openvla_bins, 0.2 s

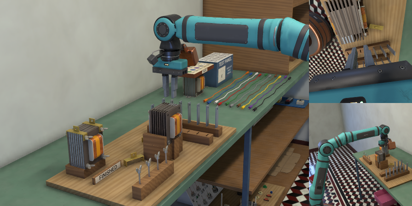R 53 -32 1486, 2 95 30, -86 -14 49, 18. Base. Camera 653, -3 -95 -31

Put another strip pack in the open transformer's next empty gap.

128 128 172 128 128 128 41 128 128 128
